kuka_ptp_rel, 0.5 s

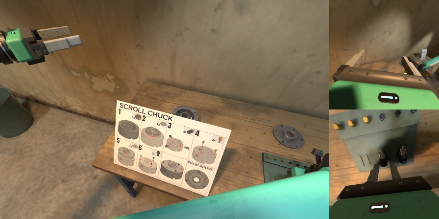R joints 38 108 -99 126 -120 35 61, 187 -538 28, 0 1 -100, -49 -87 -1, 33. L joints 52 54 -31 119 -77 39 -10, 577 148 508, 43 -90 -7, -89 -44 14, 110. Torso joints 723. Base. Camera 129 -16 690, 63 -12 -76, -19 -98 0

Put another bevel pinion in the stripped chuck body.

R: PTP_REL {A1 0.05, A2 0.10, A3 0.21, A4 0.36, A5 -0.42, A6 0.70, A7 0.48}
R: GRIP(0.0)
